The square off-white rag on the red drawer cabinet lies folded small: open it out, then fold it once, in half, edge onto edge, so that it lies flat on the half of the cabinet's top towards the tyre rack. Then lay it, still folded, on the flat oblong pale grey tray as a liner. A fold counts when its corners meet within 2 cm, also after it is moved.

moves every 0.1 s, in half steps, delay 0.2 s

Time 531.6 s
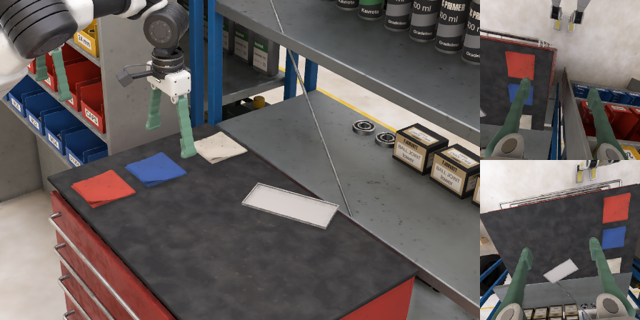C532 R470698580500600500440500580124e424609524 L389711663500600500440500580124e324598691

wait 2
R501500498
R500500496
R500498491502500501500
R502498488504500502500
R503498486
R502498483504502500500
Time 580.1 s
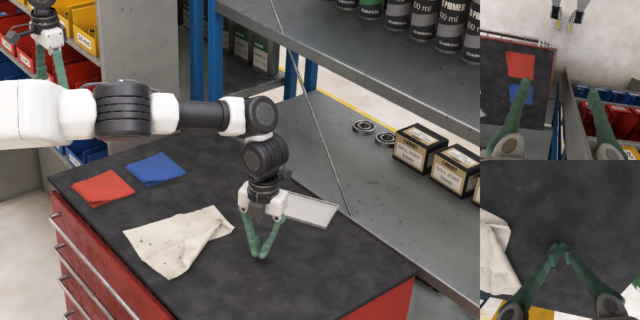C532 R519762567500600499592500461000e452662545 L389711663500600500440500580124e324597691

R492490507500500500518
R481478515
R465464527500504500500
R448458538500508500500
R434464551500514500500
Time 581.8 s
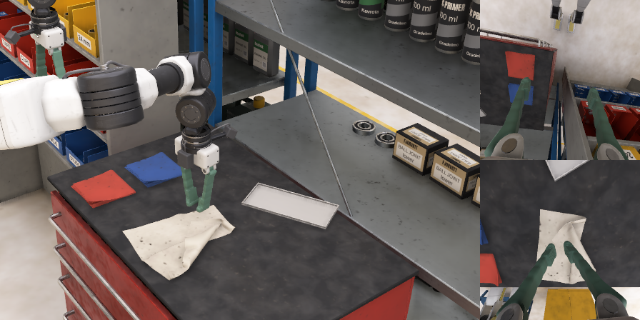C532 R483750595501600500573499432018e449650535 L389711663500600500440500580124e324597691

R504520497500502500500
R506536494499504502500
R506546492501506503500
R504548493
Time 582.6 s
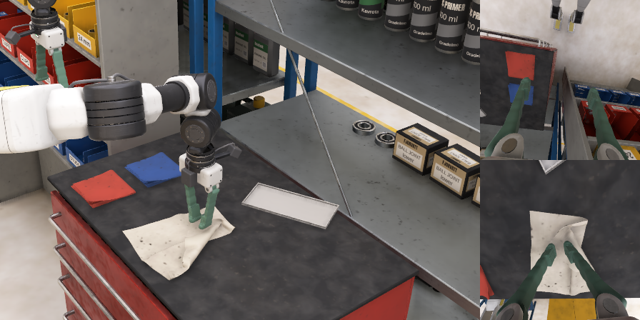C532 R484762593499600500571501429018e450657536 L389711663500600500440500580124e324597690

hold
R500502500
hold
hold
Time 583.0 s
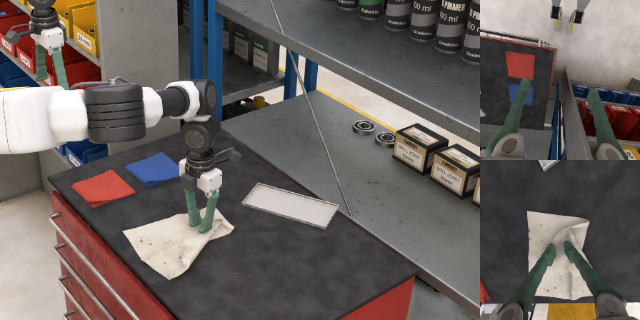C532 R484763593499600500571501429018e450657536 L389711663500600500440500580124e324597691

R500504500
hold
R500506500
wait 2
R500508500500500500491
R500508500500500500491
R500506500500500500491
R500506500500500500493
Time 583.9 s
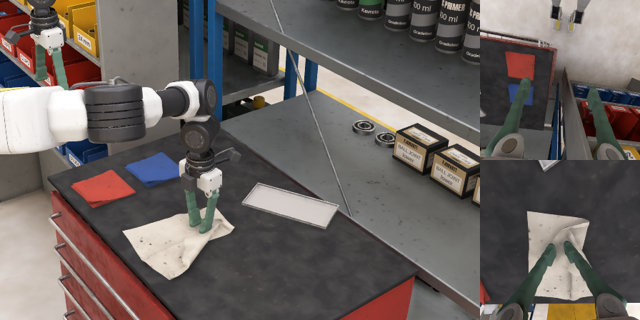C532 R484764593500600500571501429014e450657536 L389711663500600500440500580124e324597691

hold
R499506497500500500495
hold
R499508497
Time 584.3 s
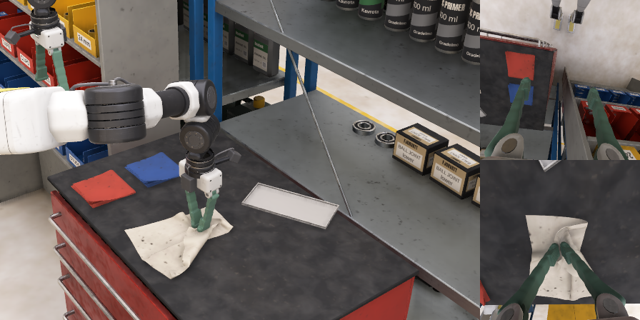C532 R484764593500600501571501429001e450658535 L389711663500600500440500580124e324597690

hold
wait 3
R502504496
R503496495
R506486494497500501500
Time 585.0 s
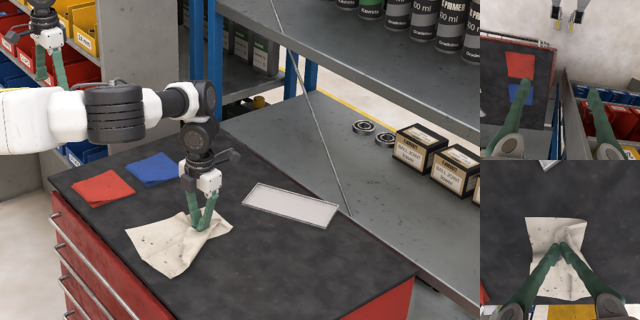C532 R484764593500600501571501429001e450658535 L389711663500600500440500580124e324597691

R507478495
R508472498
R507474495
R507480495
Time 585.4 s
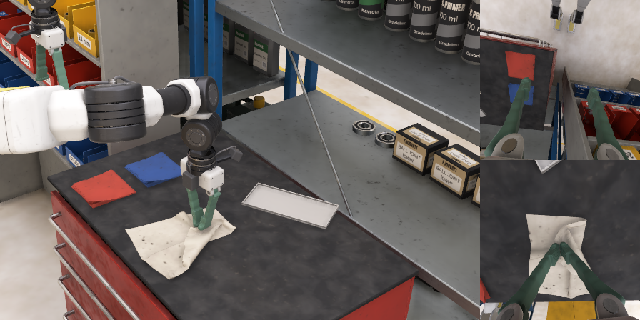C532 R486761592499600500571500429001e450656535 L389711663500600500440500580124e324597690

R506486497
hold
hold
hold
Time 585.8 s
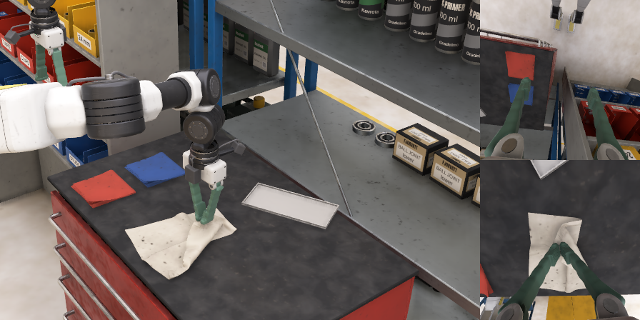C532 R487757591500600500571500429001e450654535 L389711663500600500440500580124e324597690

hold
hold
hold
hold
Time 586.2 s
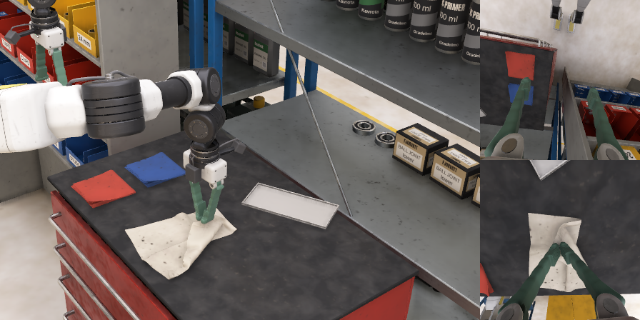C532 R487757591500600500571500429001e450654535 L389711663500600500440500580124e324597690

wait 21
R500498500
R506492497500498500500
R515486490500494500500
R524474481500490500500
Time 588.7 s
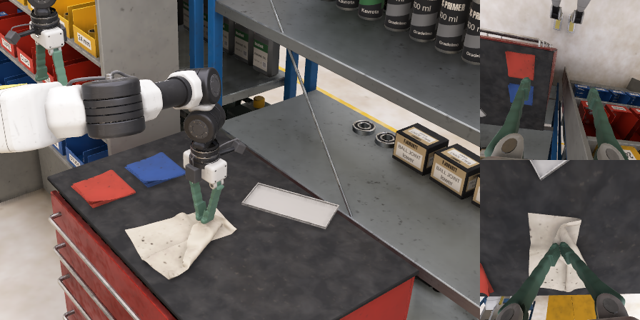C532 R487756591500600500571500430001e450654535 L389711663500600500440500580124e324597690

R535466473500486500500
R545468467500484500500
R548478462498482499500
R552492462499482497500
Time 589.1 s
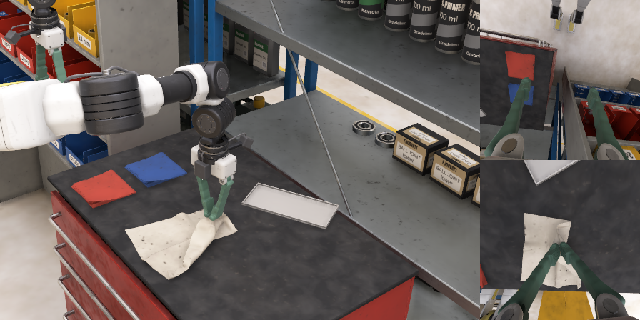C532 R494750586499600500577500437001e449651534 L389711663500600500440500580124e324597690

R554504459499482497500
R554516459500482500500
R553522460500482500500
R547530464498484499500
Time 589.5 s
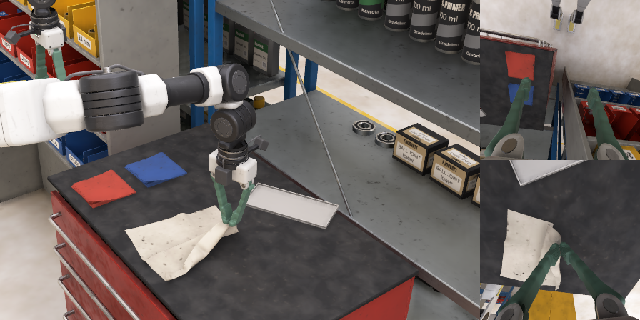C532 R507751576499600500586500449001e449652536 L389711663500600500440500580124e324597691

R542536468499486497500
R535536473
R529532479501494498500
R519526485
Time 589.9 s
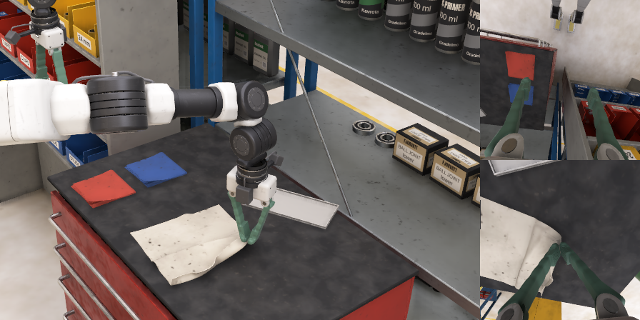C532 R515757570500600500590500456001e451657541 L389711663500600500440500580124e324597690

R512518491
R506508497
hold
R500500500
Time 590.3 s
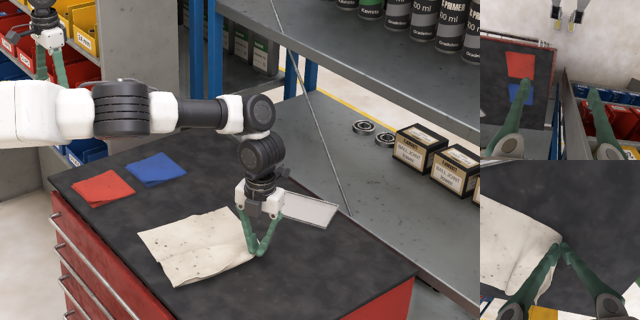C532 R518761568500600500591500458001e451661543 L389711663500600500440500580124e324597690

hold
hold
hold
R500500500500500500521
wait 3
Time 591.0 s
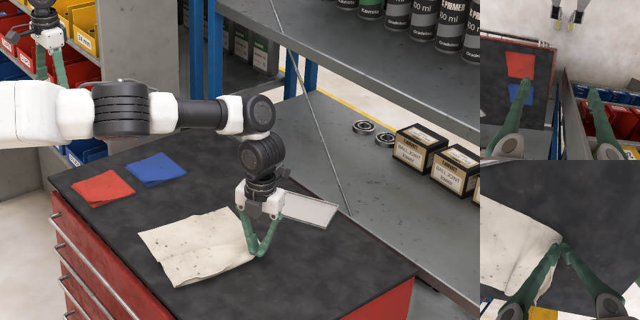C532 R518761568500600500590500457001e451661543 L389711663500600500440500580124e324597690

hold
hold
R500500500500500500522
hold
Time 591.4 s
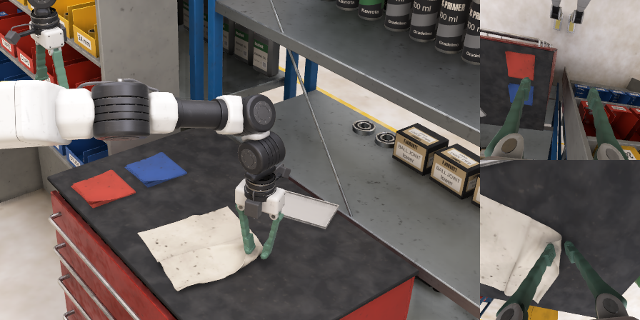C532 R518761568500600500590500457022e451661543 L389711663500600500440500580124e324597690

R500498500
hold
R500500500500500500520
R500500500
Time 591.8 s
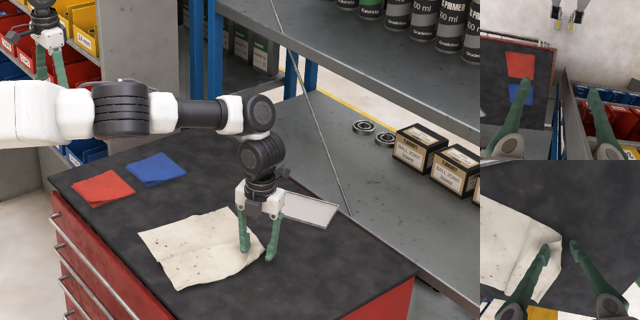C532 R518761568500600500590500457044e451660543 L389711663500600500440500580124e324597690

hold
hold
hold
R502504501
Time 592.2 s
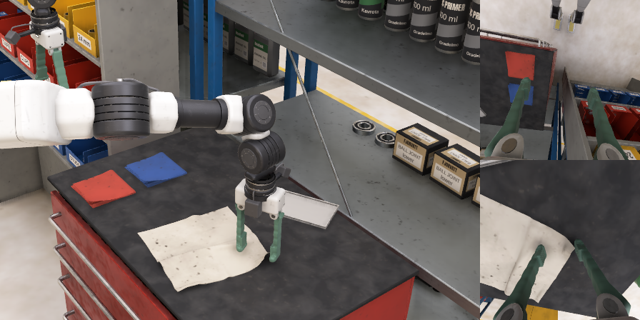C532 R518761568500600500590500457064e451660543 L389711663500600500440500580124e324597690

R505506498
R514508494497500496500
R525506488496500491500
R537502481492500485500e503512495
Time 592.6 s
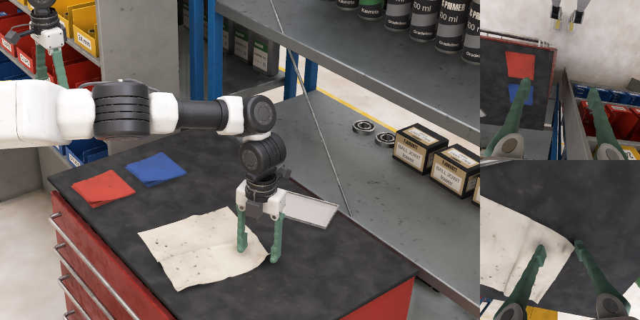C532 R519762567501600499591498458064e452661544 L389711663500600500440500580124e324597690

R545494476492500482500e505514496
R547488475491500484500
R544478478492500485500
R529466488495502488500e500490496
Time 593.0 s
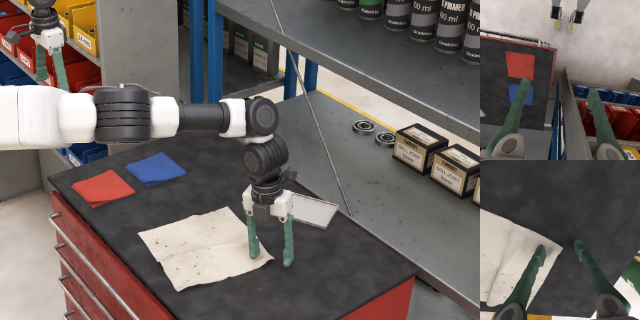C532 R528761563512599493590486458064e452664545 L389710663500600500440500580124e324597690

R511452501497504494490e497482494
R483452523500510500500
R458458544503518504483
R437468562506526506500
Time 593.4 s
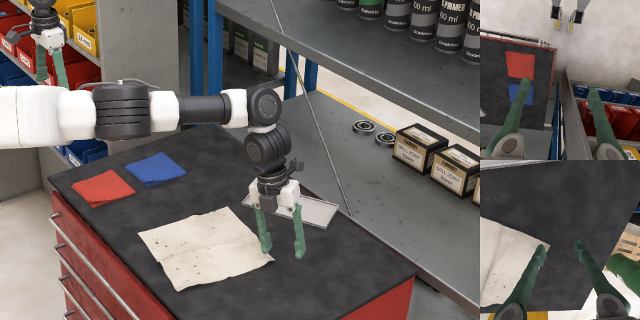C532 R530753563517598491587481455058e452660544 L389711663500600500440500580124e324597691

R425478576507530508493e494474499
R421482580509532509500e496470507
R420482582509532509490e495464513
R419482579508532511500e491466516
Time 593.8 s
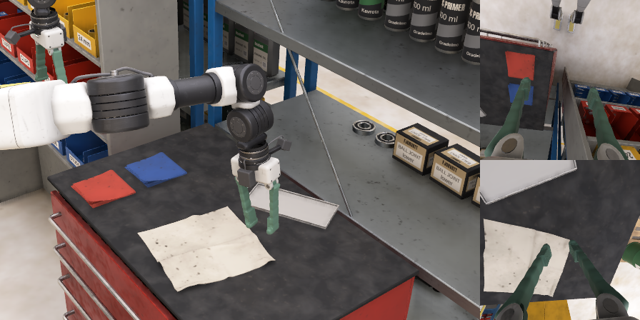C532 R516747578511599493577487437040e450654542 L389710663500600500440500580124e324597691

R419482579508530511500e493474517
R423484576509530509500e494474515
R429484569509528509500e495476513
R447486553507522508500e495480513
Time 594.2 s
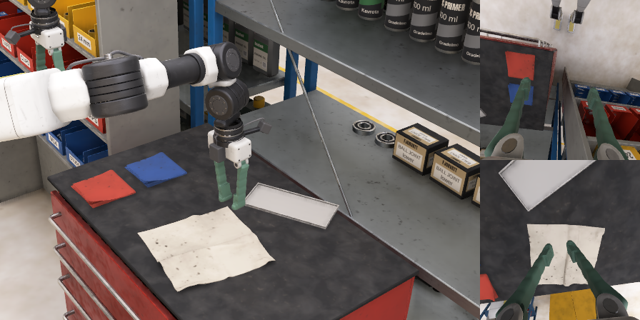C532 R499743595504600497561495421030e449647545 L389711663500600500440500580124e324597690

R465492536503514506500e495486513
R483496518503506504500e496488507
hold
hold
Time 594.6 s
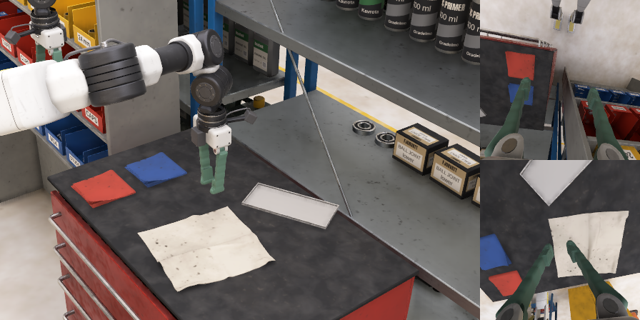C532 R490741603500600499552499414030e448644548 L389711663500600500440500580124e324598691

R499504497
hold
hold
R504510505500502500500
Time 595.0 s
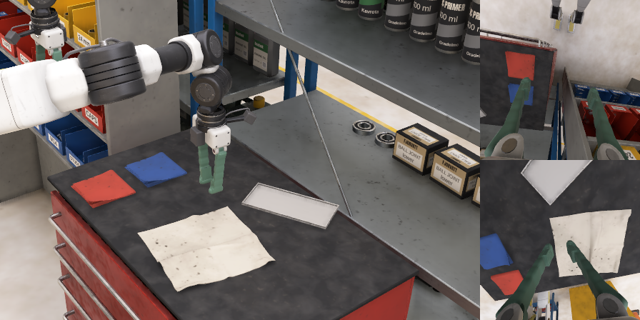C532 R490741603500600500552500414030e448644548 L389711663500600500440500580124e324597691

R510522510
R516538520500504500500
R523550528500506500500
R527560530501506498500
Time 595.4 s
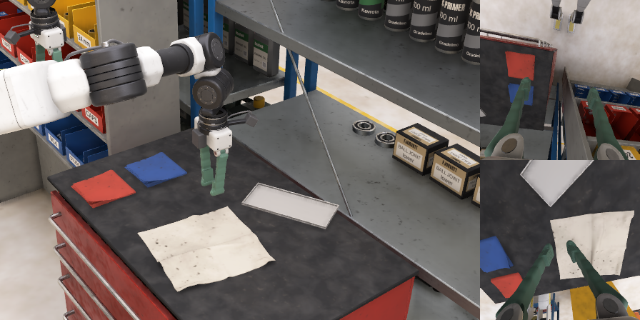C532 R492745605500600500550500413030e449646551 L389711663500600500440500580124e324597691

R526560528501504498500
R520556522501504498500
R512548516
R506534506
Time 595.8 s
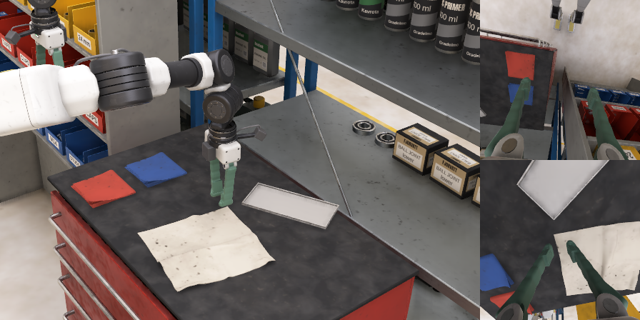C532 R497758611499600500547500412030e450655561 L389711663500600500440500580124e324597691

R502520501
R500510500
hold
hold
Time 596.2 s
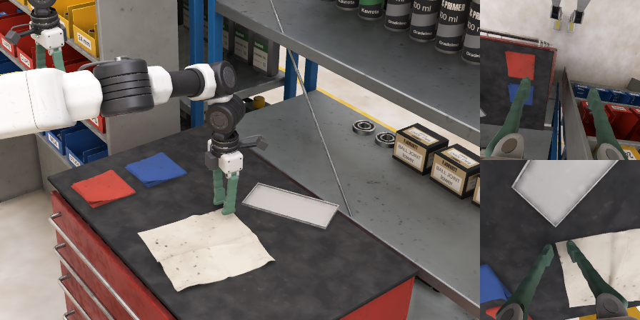C532 R498763612500600500547500412030e450659563 L389711663500600500440500580124e324597691

hold
R500502500
R500504500
R500508500
R500510500
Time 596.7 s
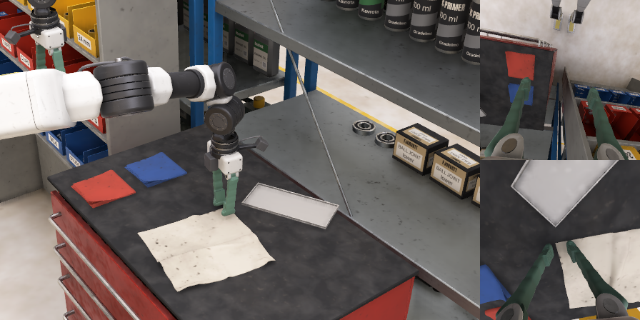C532 R498763612500600500547500411030e450659562 L389711663500600500440500580124e324597691

R500510500500500500470
hold
hold
hold
